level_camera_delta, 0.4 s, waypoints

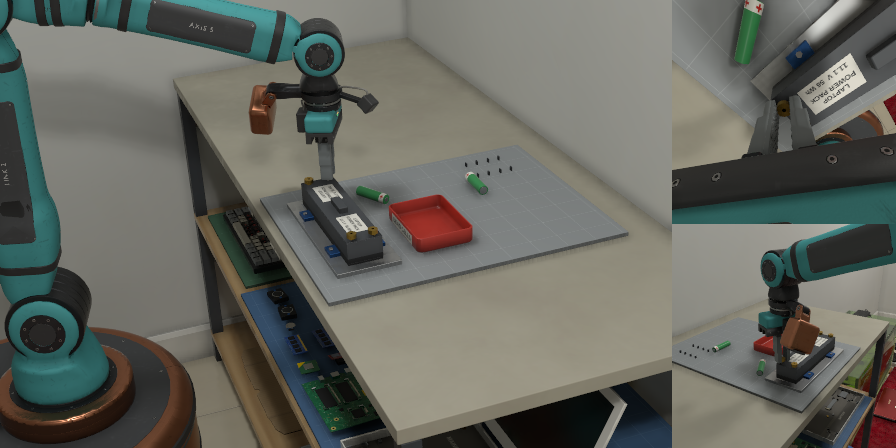R -71 821 1784, 0 100 0, -15 0 -99, 14. Camera 898, -3 46 89, 100 7 0

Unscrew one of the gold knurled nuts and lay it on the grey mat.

R499489502500538500486
